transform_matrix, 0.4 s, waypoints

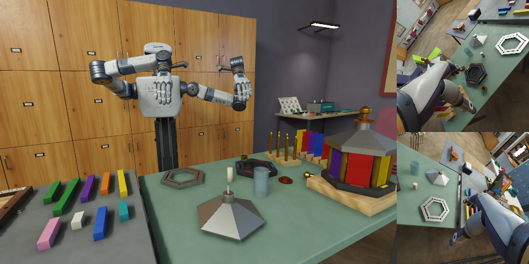R 511 102 333, 0 0 -100, 100 0 0, 96, tips 15 -12 123, 21 106 124, 4 106 125, -13 107 122, -28 104 102. L 384 461 325, 0 0 -100, -100 0 0, 96, tips 15 12 123, 21 -106 124, 4 -106 125, -13 -107 122, -28 -104 102. Base. Camera 1382 197 368, -98 4 -21, 5 100 -4
right matrix: 0.001 1.000 0.000 0.511 1.000 -0.001 0.002 0.102 0.002 0.000 -1.000 0.333; gripper: 0.096; thumb: 0.015 -0.012 0.123; index: 0.021 0.106 0.124; middle: 0.004 0.106 0.125; ring: -0.013 0.107 0.122; little: -0.028 0.104 0.102
left matrix: -0.001 -1.000 -0.003 0.384 -1.000 0.001 0.000 0.461 0.000 0.003 -1.000 0.325; gripper: 0.096; thumb: 0.015 0.012 0.123; index: 0.021 -0.106 0.124; middle: 0.004 -0.106 0.125; ring: -0.013 -0.107 0.122; little: -0.028 -0.104 0.102
base: 0.000 0.000 0.000

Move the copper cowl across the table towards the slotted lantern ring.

right matrix: 0.001 1.000 0.000 0.511 1.000 -0.001 0.000 0.102 0.000 0.000 -1.000 0.334
left matrix: -0.001 -1.000 0.000 0.384 -1.000 0.001 -0.001 0.462 0.001 0.000 -1.000 0.325
base: 0.000 0.000 -0.231
